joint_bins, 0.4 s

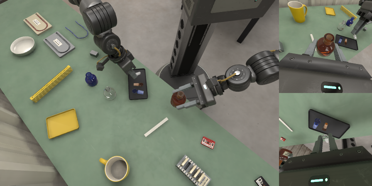R joints 91 97 -86 125 -79 19 4, 311 -476 91, 9 36 -93, -88 -41 -24, 20. L joints 88 -12 -100 75 -20 3 -91, 480 -321 136, 0 -87 -50, -100 0 0, 54. Torso joints 703. Camera 719 -492 707, -45 5 -89, 14 99 -2

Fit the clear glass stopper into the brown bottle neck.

135 120 144 121 127 122 83 0 128 128 128 128 128 128 128 102 128
